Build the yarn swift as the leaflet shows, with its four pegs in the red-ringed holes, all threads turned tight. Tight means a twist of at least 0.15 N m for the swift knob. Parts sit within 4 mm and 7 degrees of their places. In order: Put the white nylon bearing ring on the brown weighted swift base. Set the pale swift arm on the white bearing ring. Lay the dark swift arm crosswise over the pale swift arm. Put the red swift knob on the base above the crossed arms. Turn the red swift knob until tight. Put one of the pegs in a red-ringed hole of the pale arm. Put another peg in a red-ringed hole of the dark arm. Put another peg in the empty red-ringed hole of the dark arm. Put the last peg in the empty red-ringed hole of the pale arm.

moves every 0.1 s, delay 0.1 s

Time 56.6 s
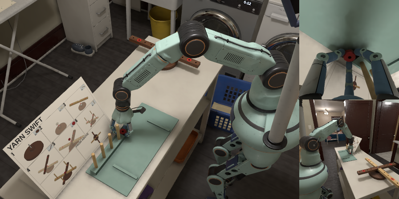C549 R471785451496599490471489405030t500479648i520512648m478513647e539667464

Rt500514493i482489490m519489490
Rt500516492i481489489m520489489
R500498500t500515493m519489490
R500491501500499501500i481491490
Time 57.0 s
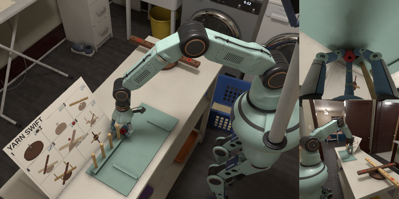C549 R471785451496599490471489405028t500480646i519510646m480512646e539667464

R502484505
R507480518502498503500
R512479531504497505500
R517482541505495507500
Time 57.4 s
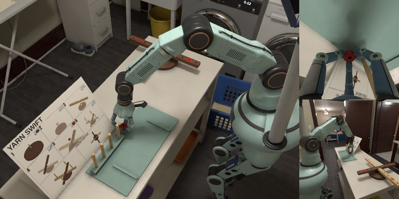C549 R474777458491599493475491404028t500480646i519510646m479512646e544658467

R519484547506494509500
R520487549506494510500
R520489549507493509500
R520490550508492508500
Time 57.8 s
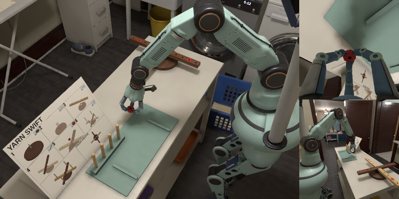C549 R482771479477597500486497401028t500480646i519510646m479512646e554645476

R519491549508492507500
R520492550508491505500
R520492550508491502500
R519492550507491499500
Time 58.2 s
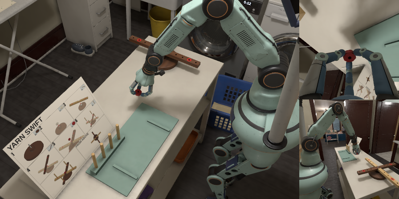C549 R491768501469595507499507400028t500480646i519510646m479512646e561639485

R518493550507491498500i480492490
R518493550507491498500
R519493549507491497500
R519494549505491496500
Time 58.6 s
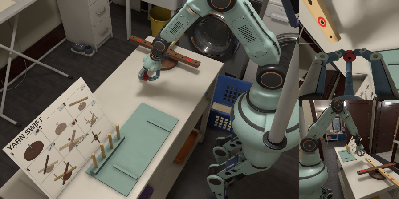C549 R500764524471595512514517402028t500480646i519511646m479512646e567637493

R518494550502491494500
R518494551499491491500
R518494552496491489500
R518495551494491489500
